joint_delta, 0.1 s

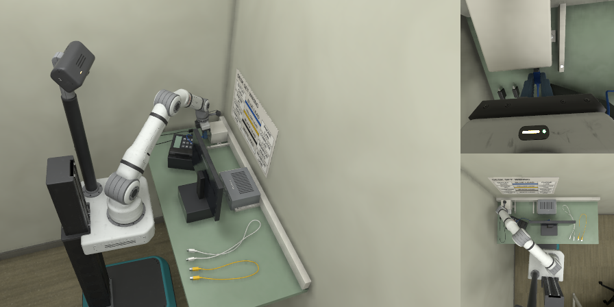R joints -47 52 77 -8 46 49, 530 475 52, 13 0 -99, 6 -100 1, 13. Torso joints 592. Base. Camera 97 -1031 1458, 27 66 -70, 96 -28 10

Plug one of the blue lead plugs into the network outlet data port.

R504506488501505495493 B500500500
